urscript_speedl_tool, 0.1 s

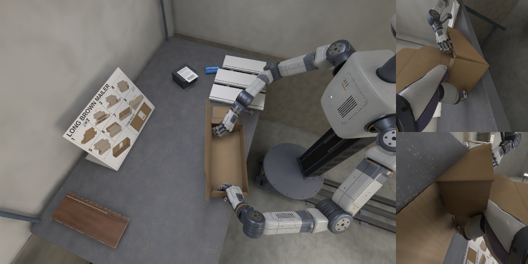R 98 961 572, -73 68 3, -4 0 -100, 16, tips 15 32 124, 21 62 125, 4 63 125, -12 61 122, -27 62 109. L 117 952 220, -52 84 16, -11 12 -99, 12, tips 15 -40 124, 21 -67 125, 4 -66 125, -13 -66 121, -28 -66 109. Base. Camera 982, 0 86 50, 100 0 0

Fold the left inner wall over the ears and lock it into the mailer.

speedl(in_tool([0.000, 0.000, 0.000, 0.00, 0.00, 0.00]), a=5) # right
rq_move(236) # right
set_thumb([-0.008, -0.010, -0.001]) # right
set_index([0.000, 0.000, 0.000]) # right
set_middle([0.000, 0.000, 0.000]) # right
set_ring([0.000, 0.000, 0.000]) # right
set_little([0.000, 0.000, 0.000]) # right
speedl(in_tool([0.000, 0.000, 0.000, 0.00, 0.00, 0.00]), a=5) # left
rq_move(255) # left
set_thumb([0.000, 0.000, 0.000]) # left
set_index([0.000, 0.000, 0.000]) # left
set_middle([0.000, 0.000, 0.000]) # left
set_ring([0.000, 0.000, 0.000]) # left
set_little([0.000, 0.000, 0.000]) # left
set_base([0.000, 0.000, 0.00])
